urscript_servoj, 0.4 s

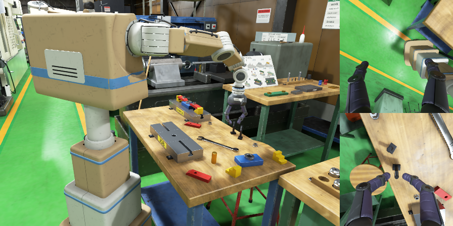R joints 87 31 -127 40 -61 27 -17, 478 -456 69, -1 0 -100, -56 83 0, 27, tips 0 -22 146, 0 21 147. L joints 132 59 -130 118 -79 17 -127, 325 399 241, 0 0 -100, 0 -100 0, 126, tips 0 75 146, 0 -74 147. Torso joints 611. Base. Camera -642 -706 520, 82 46 -35, 49 -87 1
servoj([1.5209, 0.5410, -2.2172, 0.7006, -1.0634, 0.4637, -0.3003]) # right
rq_move(201) # right
set_thumb([0.000, -0.022, 0.146]) # right
set_index([0.000, 0.021, 0.147]) # right
servoj([2.3105, 1.0363, -2.2604, 2.0636, -1.3752, 0.2905, -2.2111]) # left
rq_move(0) # left
set_thumb([0.000, 0.075, 0.146]) # left
set_index([0.000, -0.074, 0.147]) # left
set_torso([0.611])
set_base([0.000, 0.000, 0.0000])

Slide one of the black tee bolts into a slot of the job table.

servoj([1.4377, 0.4998, -2.2350, 0.6008, -0.9950, 0.4986, -0.2934]) # right
rq_move(199) # right
set_index([0.000, 0.022, 0.146]) # right
set_base([0.000, 0.000, -0.0003])
